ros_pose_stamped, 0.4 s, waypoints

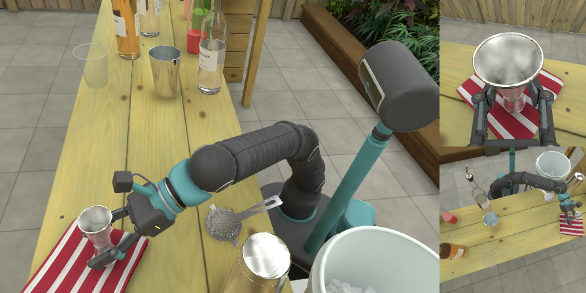R 294 755 1005, 47 74 -48, 84 -54 0, 47. Camera 29 889 1499, 31 -65 -69, -85 -52 10
pose: {position: {x: 0.2940, y: 0.7546, z: 1.0049}, orientation: {x: -0.756, y: -0.412, z: -0.447, w: 0.245}}
gripper: {position: 0.0469}

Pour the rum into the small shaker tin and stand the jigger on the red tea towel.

pose: {position: {x: 0.2916, y: 0.7508, z: 1.0069}, orientation: {x: -0.758, y: -0.408, z: -0.448, w: 0.243}}
gripper: {position: 0.0958}
